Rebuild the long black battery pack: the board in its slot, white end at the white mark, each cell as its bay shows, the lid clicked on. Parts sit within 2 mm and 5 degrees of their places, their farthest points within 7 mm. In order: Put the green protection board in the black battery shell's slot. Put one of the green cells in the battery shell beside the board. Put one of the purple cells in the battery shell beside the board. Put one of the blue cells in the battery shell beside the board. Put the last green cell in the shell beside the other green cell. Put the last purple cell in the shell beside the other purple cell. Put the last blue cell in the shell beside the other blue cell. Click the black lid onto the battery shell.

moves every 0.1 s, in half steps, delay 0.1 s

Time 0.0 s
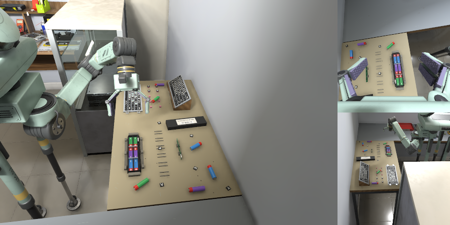C538 R471623403510583444401510498120e411621490

hold
B499502500
B497508500
B493515500
B490523500
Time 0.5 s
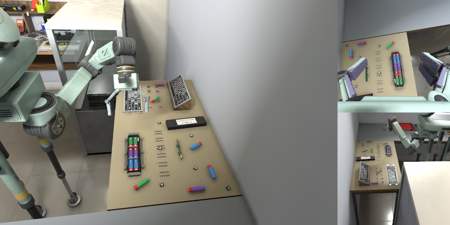C538 R470623404510583445401510498120e410621492

B487530500
B485535500
B483538500
B482541500
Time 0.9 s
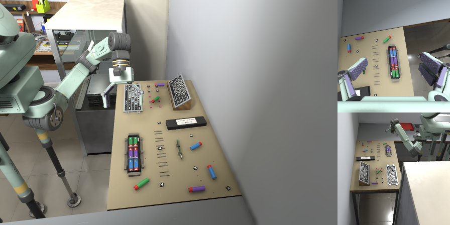C538 R463623416510583444401510498120e404621502

B482541500
B483539500
B484537500
B486532500
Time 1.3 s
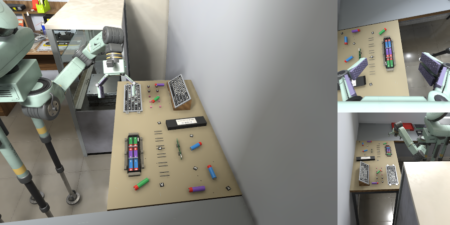C538 R453623432510583444401510498120e394621518

B488526500
B491519500
B494512500
hold
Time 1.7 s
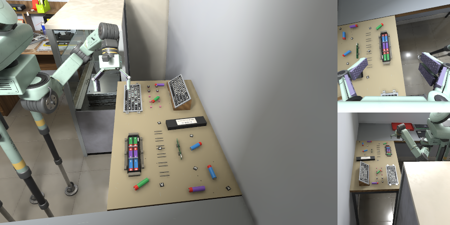C538 R447623443510582444401510498120e387621530

hold
R502502499502498501460 B500500500
R507502498506494502460
R514506494513486504460
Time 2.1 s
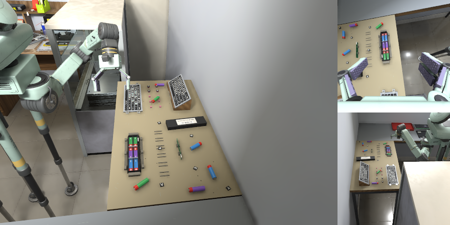C538 R447623442510583445401510497118e387621530

R531512486519470507460
R543518481523454508460
R550522483521442508460e524438467
R555524480517432507460e548466468
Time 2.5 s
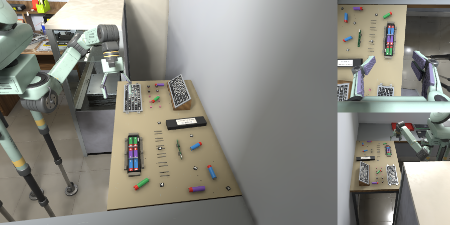C538 R454626440517590460404507474085e388609526

R558526477512428503460e562490472
R558528477507428498460e564500472
R558528479502428494460e567516475
R557528481496430493461e567524475
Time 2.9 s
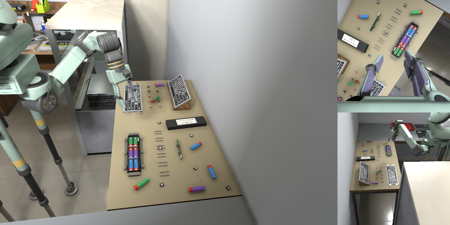C538 R468632435532593481433509426044e403605518

R557528481490432493500e553514475
R558528479484434491500e548516476
R557530481479434492500e541516480
R557532481474434495500e535510481
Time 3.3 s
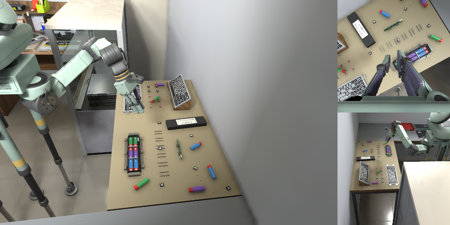C538 R478637431542590490470504405014e411608515

R557532483471436498500
R559532483466436501500
R558534485465438505500
R559536483464438509500
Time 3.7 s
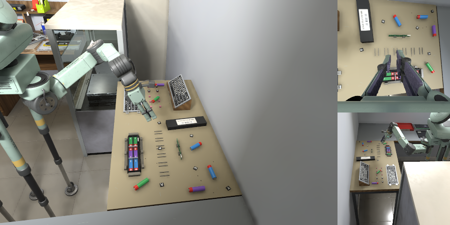C538 R491645427546588492520481404014e420610509

R559536483465438513500
R556536485468438516500
R556538487472438519500
R556542485473436523500
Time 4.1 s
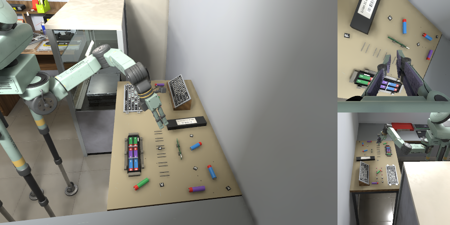C538 R503652424540591491562466429014e428613502

R554544484476436526500
R552544485482436528500
R550546485486434529500
R547548486491434531500
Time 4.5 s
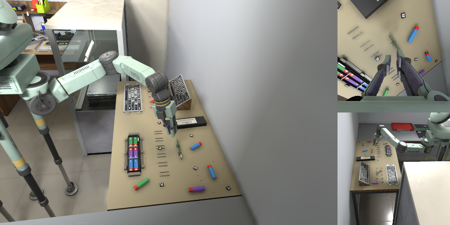C538 R513660421526596492590473465014e436616493

R539550488498438531500
R532546490501446527500
R522536494504462522500
R514524496505476518500
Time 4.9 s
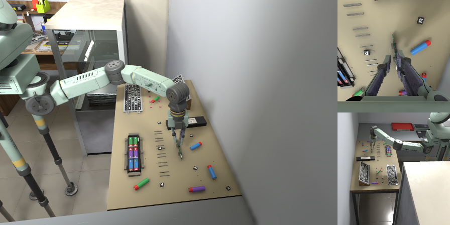C538 R522671419505600498599495509014e447621474

R507512498505488512500
hold
hold
hold
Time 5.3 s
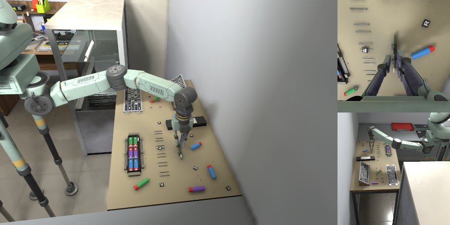C538 R522673419499600500599501514014e449622469

R501506496
R502514494
R502522492
R502526494501502498500
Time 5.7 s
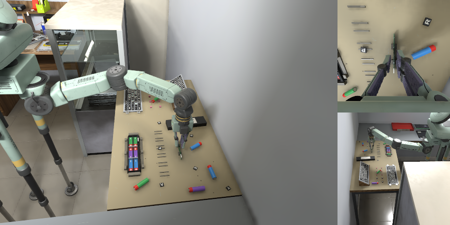C538 R523675418500600500599500514015e449622469

R501524498
R500520500
R500512500
hold
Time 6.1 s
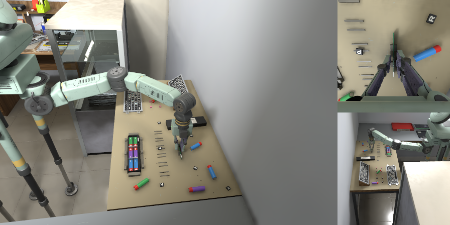C538 R523679417501600500599499513014e449624469

hold
R500500500500500500486
hold
hold
hold
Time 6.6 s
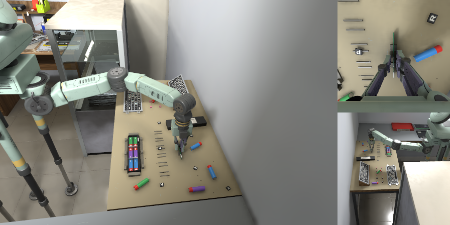C538 R523679417501600500599499513010e449625469

hold
hold
hold
hold
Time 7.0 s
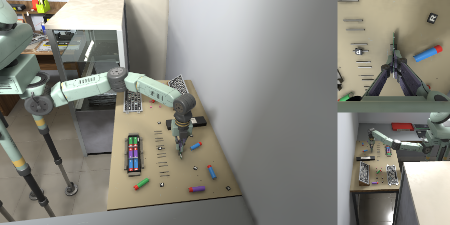C538 R523679417501600500599499513001e449625469

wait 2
R500492500
R500480500
R496466499499502498500
R490458499498508493500
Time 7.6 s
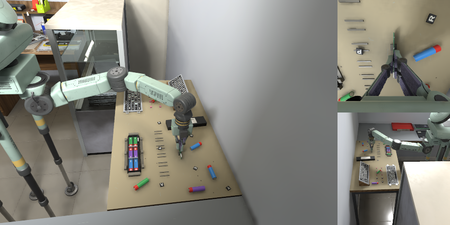C538 R523677417501600500599499513001e449623469

R482460499498522485500
R471470498498536479500
R463480498501554473500
R461486497504564472500
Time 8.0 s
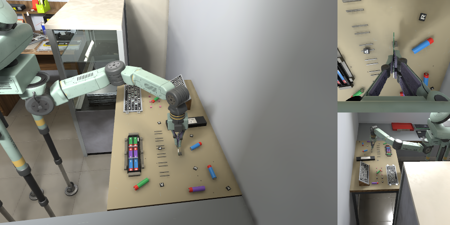C538 R518670417513599498599487495001e444618481

R460490495508572471500
R459492497512572472500
R460494495516572473500
R462496496520570474500
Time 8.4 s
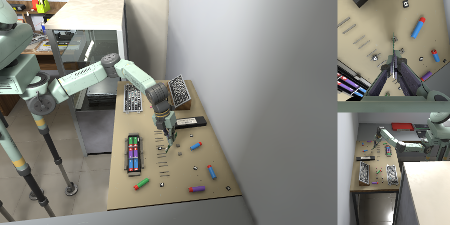C538 R511668416529595494583471452001e438617491

R462498496523568477500
R459498497525568478500
R461500497526566480500
R462500496529566485500
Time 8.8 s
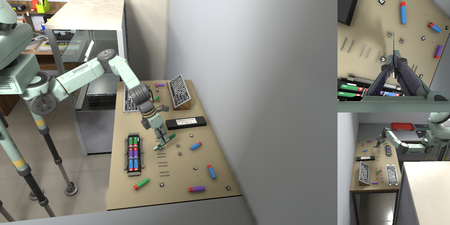C538 R503667415542590491543471415001e432616499

R462502494532568490500
R464502496533568495500
R464502496533568501500
R466502497532568505500
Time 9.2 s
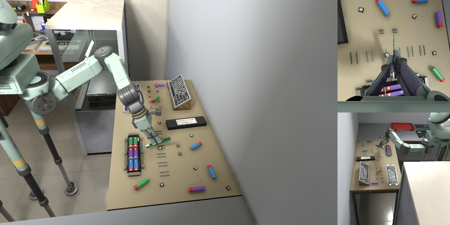C538 R494667414544589489489493401001e428613503

R466504495531568509500
R466506495530570511500
R466506495528570512500
R469508493525572515500
